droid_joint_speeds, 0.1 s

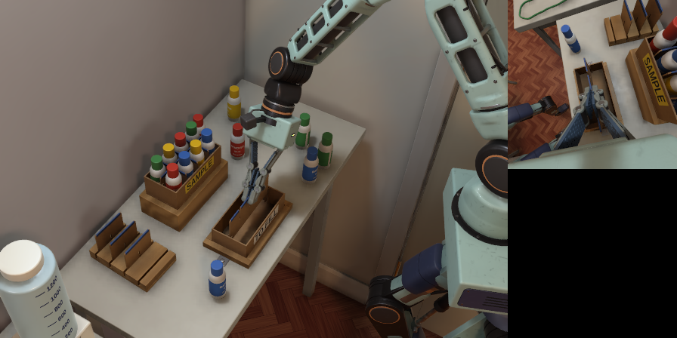R joints 37 38 14 112 36 39 -125, 487 -65 106, 18 48 -86, 93 -36 0, 1. Torso joints 372. Camera 373 817 1153, 8 -67 -74, -99 -15 3

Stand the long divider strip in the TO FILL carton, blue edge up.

[0.03, 0.21, 0.05, -0.01, 0.05, -0.19, -0.13, 1.00, 0.000]
